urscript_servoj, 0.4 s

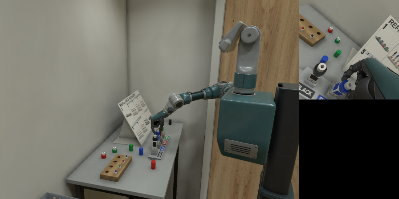R joints 79 72 -91 120 57 -53 43, 503 -220 113, 0 0 -100, 97 26 -1, 1, tips 1 35 124, 29 57 125, 7 45 69, -10 42 62, -22 41 56. Torso joints 677. Base. Camera 1 799 617, 46 -85 -26, -88 -48 1
servoj([1.3869, 1.2595, -1.5812, 2.1000, 0.9961, -0.9330, 0.7563])
rq_move(251)
set_thumb([0.001, 0.035, 0.124])
set_index([0.029, 0.057, 0.125])
set_middle([0.007, 0.045, 0.069])
set_ring([-0.010, 0.042, 0.062])
set_little([-0.022, 0.041, 0.056])
set_torso([0.677])
set_base([0.000, 0.000, 0.0000])

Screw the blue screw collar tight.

servoj([1.3870, 1.2599, -1.5812, 2.1010, 0.9959, -0.9342, 0.7565])
rq_move(255)
set_thumb([0.017, 0.044, 0.122])
set_index([0.021, 0.045, 0.120])
set_base([0.000, 0.000, -0.0003])
